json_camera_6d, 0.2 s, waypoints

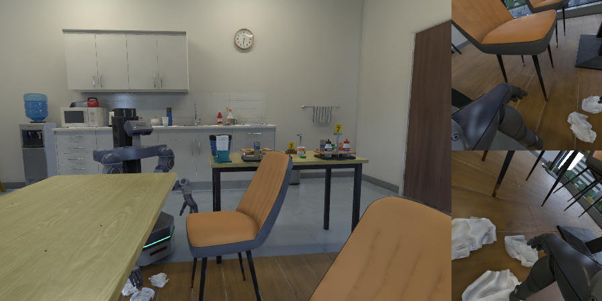R -529 759 1503, 1 99 16, 81 8 -58, 96, tips 15 -12 123, 21 105 124, 4 106 125, -13 107 121, -28 101 104. L -263 437 1712, -25 96 -12, -77 -13 63, 94, tips 15 8 124, 21 -101 126, 4 -102 126, -13 -102 122, -28 -101 104. Base. Camera 1022, -1 -99 -13
{"right": {"position": [-0.529, 0.759, 1.503], "rotation": [0.587, -0.135, 0.798, 0.809, 0.081, -0.582], "gripper": 0.096, "thumb": [0.015, -0.012, 0.123], "index": [0.021, 0.105, 0.124], "middle": [0.004, 0.106, 0.125], "ring": [-0.013, 0.107, 0.121], "little": [-0.028, 0.101, 0.104]}, "left": {"position": [-0.263, 0.437, 1.712], "rotation": [-0.586, -0.251, -0.770, -0.769, -0.125, 0.626], "gripper": 0.094, "thumb": [0.015, 0.008, 0.124], "index": [0.021, -0.101, 0.126], "middle": [0.004, -0.102, 0.126], "ring": [-0.013, -0.102, 0.122], "little": [-0.028, -0.101, 0.104]}, "base": [0.000, 0.000, 0.000]}

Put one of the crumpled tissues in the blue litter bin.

{"right": {"position": [-0.529, 0.776, 1.505], "rotation": [0.590, -0.135, 0.796, 0.807, 0.078, -0.586], "gripper": 0.096, "thumb": [0.015, -0.013, 0.123], "index": [0.021, 0.105, 0.124], "middle": [0.005, 0.106, 0.125], "ring": [-0.013, 0.107, 0.121], "little": [-0.028, 0.105, 0.102]}, "left": {"position": [-0.263, 0.438, 1.712], "rotation": [-0.586, -0.251, -0.770, -0.769, -0.125, 0.626], "gripper": 0.094, "thumb": [0.015, 0.008, 0.125], "index": [0.021, -0.102, 0.126], "middle": [0.004, -0.102, 0.126], "ring": [-0.013, -0.102, 0.122], "little": [-0.028, -0.100, 0.104]}, "base": [0.000, 0.000, 0.000]}
